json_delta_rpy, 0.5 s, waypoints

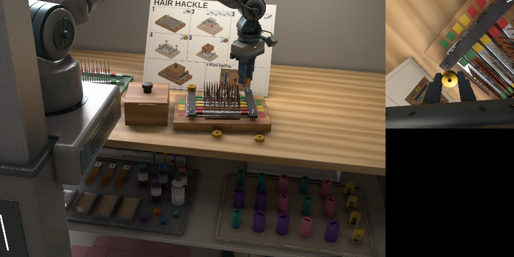R 544 -411 93, 0 0 -100, -83 56 0, 26. Base. Camera -883 -466 716, 86 13 -49, 16 -99 2

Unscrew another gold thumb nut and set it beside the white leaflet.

{"arm": {"position": {"x": 30.5, "y": 77.6, "z": -58.8}, "rotation": {"roll": -0.1, "pitch": 0.4, "yaw": -48.7}, "grip": 0.00}}
